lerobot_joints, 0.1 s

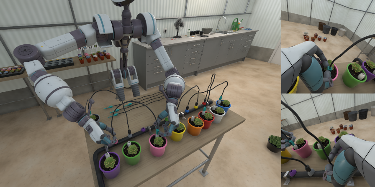R joints 77 75 -89 100 113 -8 20, 679 -355 73, 10 72 -69, 99 -17 -3, 1, tips 25 42 133, 27 73 133, 9 54 86. L joints 56 13 -42 89 36 -51 59, 789 -156 111, -2 -72 -69, -100 1 2, 2, tips 24 -42 133, 28 -73 137, 9 -55 79. Torso joints 506. Base. Camera 1145 -427 637, -75 37 -54, 46 89 -3
{"right_j1.pos": 76.8, "right_j2.pos": 74.7, "right_j3.pos": -88.8, "right_j4.pos": 99.8, "right_j5.pos": 113.4, "right_j6.pos": -8.4, "right_j7.pos": 20.3, "right_grip.pos": 1, "right_thumb_x.pos": 25.0, "right_thumb_y.pos": 41.8, "right_thumb_z.pos": 132.8, "right_index_x.pos": 27.3, "right_index_y.pos": 72.8, "right_index_z.pos": 133.4, "right_middle_x.pos": 9.0, "right_middle_y.pos": 54.3, "right_middle_z.pos": 86.5, "left_j1.pos": 55.5, "left_j2.pos": 13.2, "left_j3.pos": -42.3, "left_j4.pos": 88.6, "left_j5.pos": 36.1, "left_j6.pos": -51.4, "left_j7.pos": 58.7, "left_grip.pos": 1, "left_thumb_x.pos": 24.3, "left_thumb_y.pos": -42.1, "left_thumb_z.pos": 132.8, "left_index_x.pos": 27.9, "left_index_y.pos": -73.1, "left_index_z.pos": 137.2, "left_middle_x.pos": 8.5, "left_middle_y.pos": -55.2, "left_middle_z.pos": 78.8, "t1.pos": 506.1, "forward.pos": 0.0, "left.pos": 0.0, "turn_left.pos": 0.0}

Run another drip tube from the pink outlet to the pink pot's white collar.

{"right_j1.pos": 77.2, "right_j2.pos": 74.7, "right_j3.pos": -89.2, "right_j4.pos": 99.9, "right_j5.pos": 113.0, "right_j6.pos": -8.4, "right_j7.pos": 20.8, "right_grip.pos": 13, "right_thumb_x.pos": 24.0, "right_thumb_y.pos": 33.8, "right_thumb_z.pos": 132.8, "right_index_x.pos": 25.7, "right_index_y.pos": 84.7, "right_index_z.pos": 135.5, "right_middle_x.pos": 8.0, "right_middle_y.pos": 54.6, "right_middle_z.pos": 92.7, "left_j1.pos": 55.5, "left_j2.pos": 13.2, "left_j3.pos": -42.2, "left_j4.pos": 88.6, "left_j5.pos": 36.1, "left_j6.pos": -51.4, "left_j7.pos": 58.8, "left_grip.pos": 3, "left_thumb_x.pos": 24.3, "left_thumb_y.pos": -40.1, "left_thumb_z.pos": 132.8, "left_index_x.pos": 27.4, "left_index_y.pos": -73.4, "left_index_z.pos": 137.2, "left_middle_x.pos": 8.5, "left_middle_y.pos": -55.3, "left_middle_z.pos": 78.7, "t1.pos": 506.0, "forward.pos": 0.0, "left.pos": 0.0, "turn_left.pos": 0.0}
